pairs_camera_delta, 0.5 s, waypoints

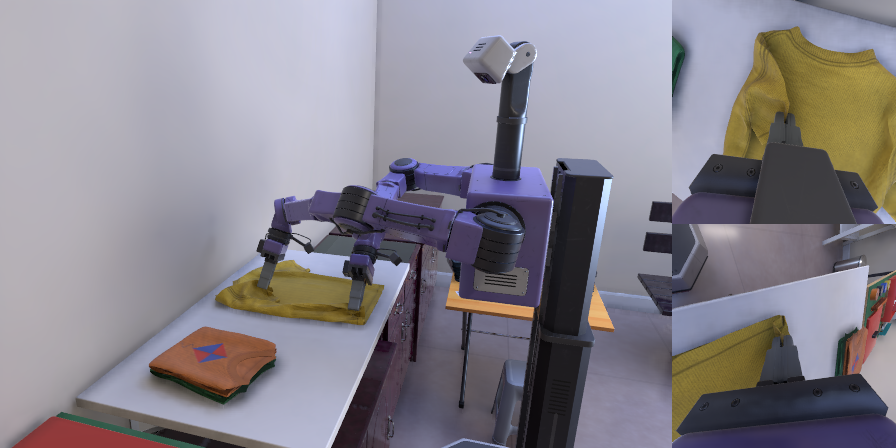R 47 206 1251, -20 90 -39, -22 -43 -88, 3. L -198 164 1367, -31 95 0, 8 2 100, 3. Base. Camera 610, 0 -95 -30

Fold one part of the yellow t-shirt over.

R: position x=+0 y=+4 z=+2 rotation rx=-2.6 ry=-0.3 rz=+0.7 grip=-1 | L: position x=+0 y=+7 z=+4 rotation rx=-0.8 ry=-1.5 rz=+0.6 grip=-2 | base forward=+0 left=+0 turn_left=+0.0
